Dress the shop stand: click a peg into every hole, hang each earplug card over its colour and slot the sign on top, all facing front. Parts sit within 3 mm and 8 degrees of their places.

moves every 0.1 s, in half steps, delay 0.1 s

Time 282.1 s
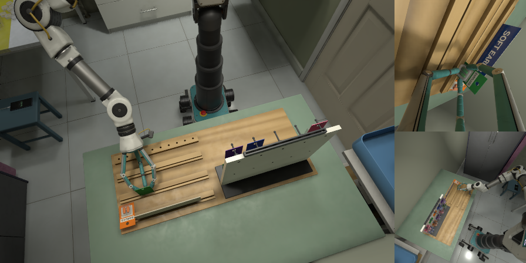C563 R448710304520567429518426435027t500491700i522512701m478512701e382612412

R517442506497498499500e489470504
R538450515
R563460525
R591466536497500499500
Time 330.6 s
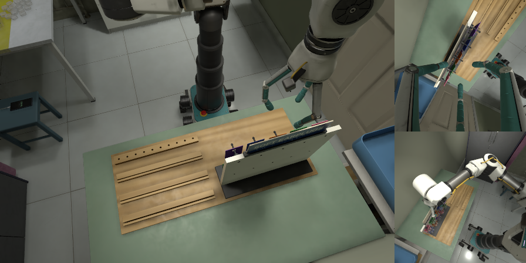C563 R555625333504600496472505596071t500457700i536521699m464521700e464564362

R480498581
R487498561e475490503
R491498542e484492502
hold
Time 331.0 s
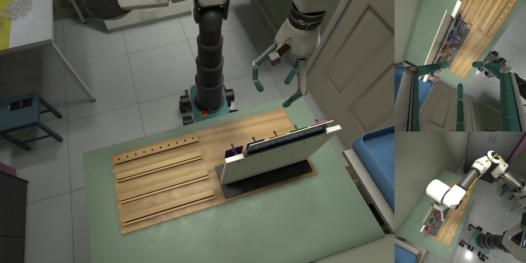C563 R551625345503600496472505596071t500457700i536521699m464521700e459563362

R500500511
hold
hold
hold
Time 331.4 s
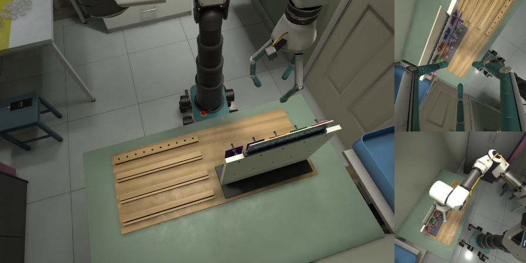C563 R550625347503600497472504596071t500457700i536521699m464521700e458563362

R506498493t500503500i498499500m502498500
R509498479t500509500i493496500m507495500
R517498455501500502500t500513500i490494500m510494500
R524500433t500513500i490494500m511494500
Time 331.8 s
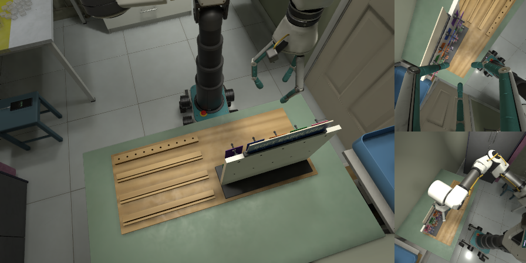C563 R551625344503600497472504596056t500466700i530517699m470517700e460563362

R529500414503500503500t500513500i490494500m511494500
R531500402503498503500t500506500i491494500m509495500
R531502402503498503500t500505500i496497500m505497500e578504502
R529506409t500503499
